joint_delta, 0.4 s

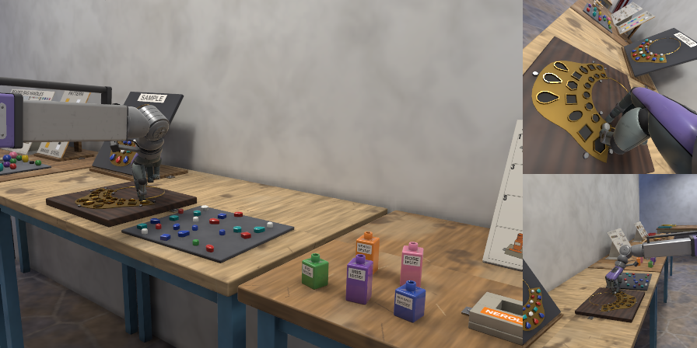R joints 4 84 220 34 -66 -67, 800 53 38, 0 0 -100, 59 81 0, 0, tips 15 34 122, 16 64 122, 6 35 82, -8 30 74, -17 31 66. Torso joints 589. Base. Camera -114 -869 363, 84 51 -21, 52 -86 0

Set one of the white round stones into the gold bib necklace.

R501509499498492504511t500491500i500503501m500501503r499501503l500501502 B500500500
